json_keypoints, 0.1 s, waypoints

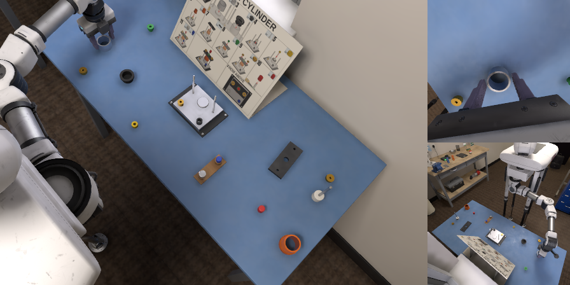R 632 489 32, 1 0 -100, 100 0 1, 56. Base. Camera 304 -289 1021, 32 23 -92, 72 -69 8
{"arm": {"points": [630.7, 489.7, 152.2, 593.7, 489.4, 31.9, 669.8, 489.3, 32.5]}, "base": [0.0, 0.0, 0.000]}

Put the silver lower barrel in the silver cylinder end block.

{"arm": {"points": [630.7, 489.7, 152.3, 601.3, 489.3, 32.0, 662.2, 489.2, 32.6]}, "base": [0.1, -0.2, 0.000]}
